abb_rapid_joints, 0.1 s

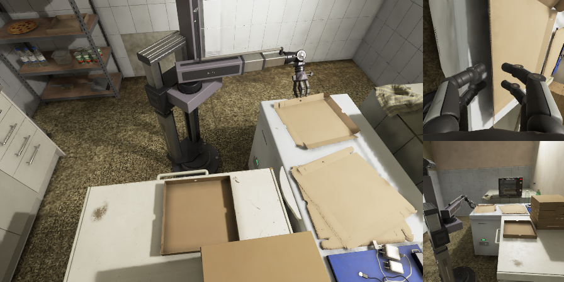R joints -50 114 118 -40 -88 88, 632 453 32, 51 -39 -77, 61 -46 64, 28, tips 18 -22 146, 18 22 146, -18 22 146, -18 -22 147. Torso joints 755. Camera 874 -770 990, -39 46 -80, 78 63 -2
MoveAbsJ [-50.3,114.1,118.3,-40.0,-88.2,88.1], vmax, fine, tool0;
g_MoveTo 27.8;
Set_thumb [18.4,-21.7,146.3];
Set_index [18.4,22.2,146.4];
Set_middle [-18.4,22.2,146.4];
Set_ring [-18.4,-21.6,146.8];
Set_torso [755.2];

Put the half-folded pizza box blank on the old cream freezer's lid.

MoveAbsJ [-48.6,116.1,120.3,-36.2,-87.3,86.6], vmax, fine, tool0;
g_MoveTo 20.6;
Set_thumb [18.4,-18.5,146.3];
Set_index [18.4,18.8,146.4];
Set_middle [-18.4,18.8,146.4];
Set_ring [-18.4,-16.5,146.8];
